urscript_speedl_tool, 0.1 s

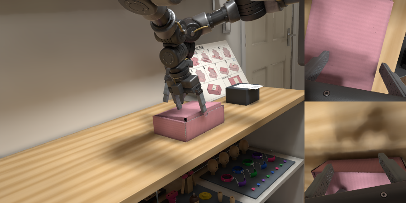R 59 293 1123, -28 95 -16, 65 31 69, 88. L 111 292 996, 24 95 19, 70 -4 -71, 99. Base. Camera 384, -2 25 97, 100 9 0

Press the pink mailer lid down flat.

speedl(in_tool([0.010, 0.055, -0.082, 0.00, 0.00, 0.00]), a=5) # right
rq_move(50) # right
speedl(in_tool([-0.005, 0.000, 0.013, -0.13, -0.01, -0.04]), a=5) # left
rq_move(25) # left
set_base([0.000, 0.000, 0.00])
